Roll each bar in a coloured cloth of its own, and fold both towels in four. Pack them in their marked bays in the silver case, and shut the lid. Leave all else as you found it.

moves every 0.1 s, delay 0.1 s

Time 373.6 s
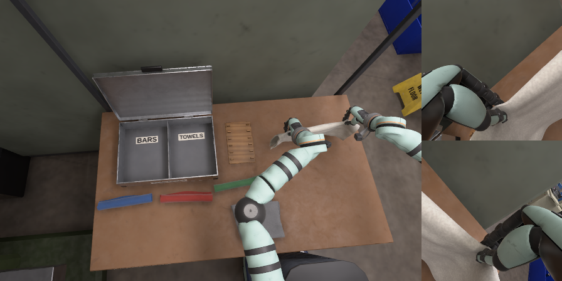C570 R638720353498600509481491598000t512529605i518541605m504543605e692671269 L580720341498599510519510402000t512471605i518458606m502459606e532683260

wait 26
R500500497 L499500497501501500500
R500503496501500500500 L500503496
R501507493503500500500e504501499 L501507493503502501500
R502510491504500501500 L501511491504503501500
R502512488505500501500 L501513488505504500500e489508496
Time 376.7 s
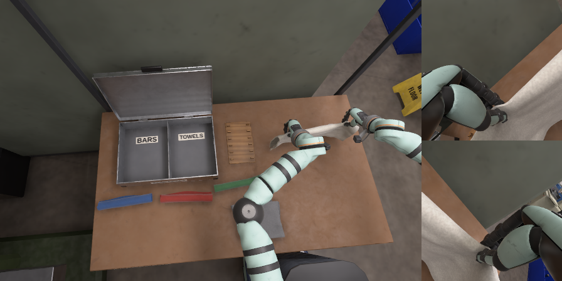C570 R639722352498599511481489597000t512529605i518541605m504543606e693671268 L580722339498599513517513402000t512471605i518458606m502459606e530685259

R503514485506500501500 L502513485506504501500
R503512482507500502500 L503512482506502501500
R503510480507500502500 L503511481507501501500
R503508480507500501500 L503509480508500501500
R504508479507500501500 L503508479508500501500
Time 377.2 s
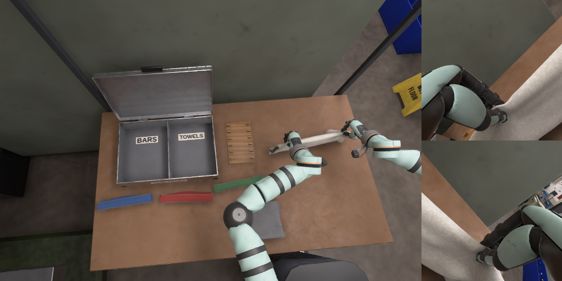C570 R640729345496598522481478596000t512529605i518542605m504543606e702674264 L581729333497597523512523403000t512471605i518458606m502459606e523690256

R504508478507500502500 L504508478507500501500
R503508479507500502500 L504509479506500501500
R503509480506500501500 L503510480506500500500
R503510480506499501500t505535482 L503510480506500500500e497511496
R503511480506499501500 L503511480506500501500
